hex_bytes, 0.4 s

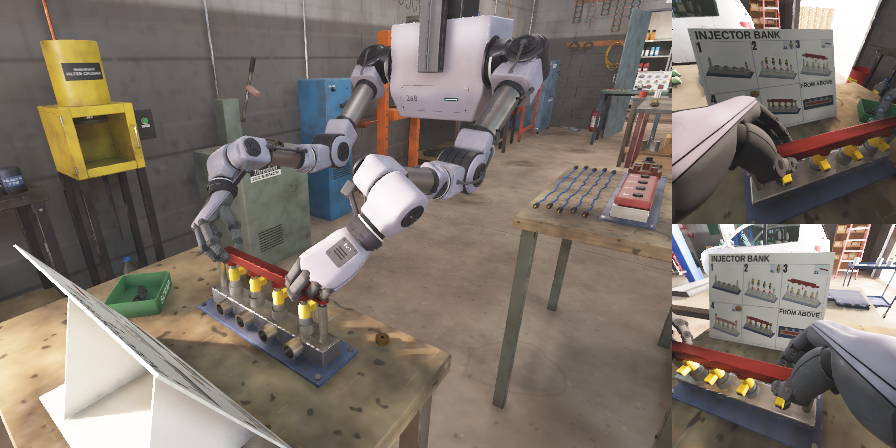R -228 352 713, 45 81 -38, -65 0 -76, 17, tips 15 30 124, 22 62 125, 5 62 125, -12 43 55, -28 40 51. L -70 352 577, -45 81 38, 65 0 76, 17, tips 15 -29 124, 22 -60 125, 5 -60 125, -12 -43 56, -28 -40 51. Base. Camera 495, -1 38 92, 100 3 0

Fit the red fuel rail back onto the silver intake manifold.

7C6800851800800800FB78008008008008008008008008008008008008008008007C0800857800800800FB4800800800800800800800800800800800800800800800800800800
